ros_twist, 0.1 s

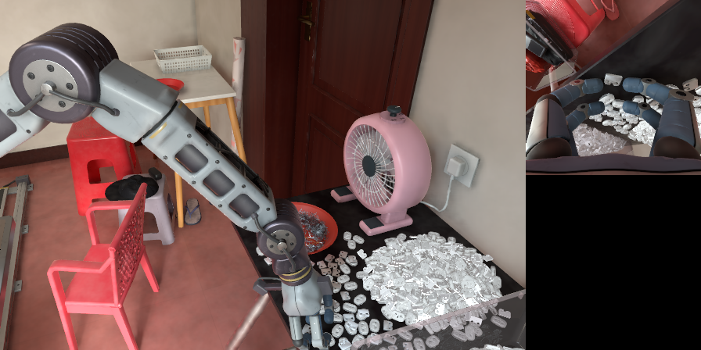R 954 -312 85, 28 -19 -94, 58 81 0, 24, tips 18 -20 130, 18 20 130, -18 21 130, -18 -21 130. Base. Camera 663 -734 760, 32 78 -54, 93 -37 1

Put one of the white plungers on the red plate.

twist: {linear: {x: 0.000, y: 0.000, z: 0.005}, angular: {x: 0.00, y: 0.00, z: 0.00}}
gripper: {position: 0.016}
thumb: {thumb_x: 0.000, thumb_y: 0.000, thumb_z: 0.000}
index: {index_x: 0.000, index_y: -0.010, index_z: 0.000}
middle: {middle_x: 0.000, middle_y: -0.010, middle_z: 0.000}
ring: {ring_x: 0.000, ring_y: 0.010, ring_z: 0.000}
cmd_vel: {linear: {x: 0.000, y: 0.000}, angular: {z: 0.00}}
